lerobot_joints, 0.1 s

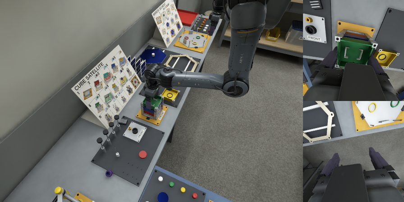R joints -17 102 -45 129 -30 -23 112, 170 -440 215, 0 0 -100, 0 -100 0, 94. L joints -19 -2 7 105 -12 -87 4, 317 270 101, 0 0 -100, 0 -100 0, 87. Torso joints 707. Base. Camera 48 858 862, 28 -59 -76, -90 -43 0
{"right_j1.pos": -16.8, "right_j2.pos": 102.0, "right_j3.pos": -44.9, "right_j4.pos": 128.7, "right_j5.pos": -29.7, "right_j6.pos": -22.6, "right_j7.pos": 111.9, "right_grip.pos": 100, "left_j1.pos": -18.5, "left_j2.pos": -1.8, "left_j3.pos": 7.3, "left_j4.pos": 105.1, "left_j5.pos": -11.9, "left_j6.pos": -86.5, "left_j7.pos": 4.4, "left_grip.pos": 93, "t1.pos": 707.4, "forward.pos": 0.0, "left.pos": 0.0, "turn_left.pos": 0.0}

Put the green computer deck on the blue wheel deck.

{"right_j1.pos": -16.8, "right_j2.pos": 102.0, "right_j3.pos": -44.9, "right_j4.pos": 128.7, "right_j5.pos": -29.8, "right_j6.pos": -22.6, "right_j7.pos": 111.9, "right_grip.pos": 100, "left_j1.pos": -18.3, "left_j2.pos": -1.6, "left_j3.pos": 7.2, "left_j4.pos": 104.1, "left_j5.pos": -11.8, "left_j6.pos": -85.7, "left_j7.pos": 4.5, "left_grip.pos": 82, "t1.pos": 707.4, "forward.pos": 0.0, "left.pos": 0.0, "turn_left.pos": 0.0}
